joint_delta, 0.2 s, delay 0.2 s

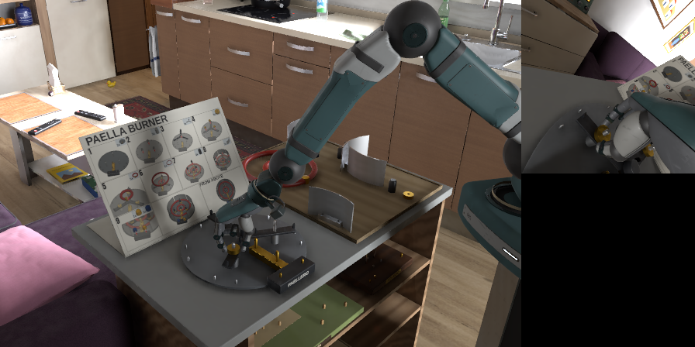R joints 22 43 106 -7 0, 610 -205 62, 0 0 -100, 93 -37 0, 13, tips 10 27 124, 20 65 125, 7 45 69. Torso joints 653. Base. Camera 778 742 751, -21 -86 -46, -97 23 1

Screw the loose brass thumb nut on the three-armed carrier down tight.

R500500500501500503t507496500i495504500m500500499 B500500500
